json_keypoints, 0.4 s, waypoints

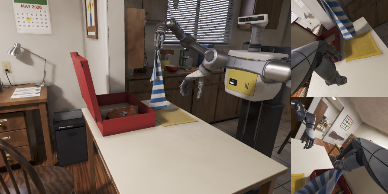R 535 -318 453, 24 35 -91, 51 75 42, 0, tips 17 45 135, 27 55 136, 2 53 136, -11 49 131. L 512 53 232, 0 0 -100, -36 93 0, 59, tips 12 -13 135, 25 -89 135, 7 -89 136, -11 -89 132. Base. Camera 1116 864 522, -36 -88 -30, -93 37 3
{"right": {"points": [506.1, -359.7, 561.3, 529.6, -325.2, 448.4, 539.8, -310.2, 456.8], "thumb": [17.5, 44.8, 135.4], "index": [26.9, 55.3, 136.1], "middle": [2.1, 52.6, 136.2], "ring": [-11.3, 49.0, 130.7]}, "left": {"points": [511.2, 53.2, 352.5, 497.1, 90.1, 232.5, 526.0, 16.2, 232.5], "thumb": [12.4, -13.3, 134.5], "index": [24.7, -88.7, 135.4], "middle": [6.5, -89.0, 135.6], "ring": [-11.3, -88.6, 131.7]}, "base": [0.0, 0.0, 0.000]}

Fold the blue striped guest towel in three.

{"right": {"points": [506.2, -359.6, 561.6, 529.6, -325.3, 448.6, 539.7, -310.2, 457.0], "thumb": [21.7, 79.4, 118.2], "index": [20.7, 36.2, 126.6], "middle": [5.5, 42.6, 129.7], "ring": [-11.1, 51.1, 131.5]}, "left": {"points": [510.9, 53.2, 352.6, 496.7, 90.3, 232.6, 525.7, 16.1, 232.7], "thumb": [12.0, -13.2, 134.5], "index": [24.7, -88.9, 135.4], "middle": [6.5, -89.1, 135.6], "ring": [-11.2, -88.8, 131.7]}, "base": [0.2, 0.0, 0.000]}
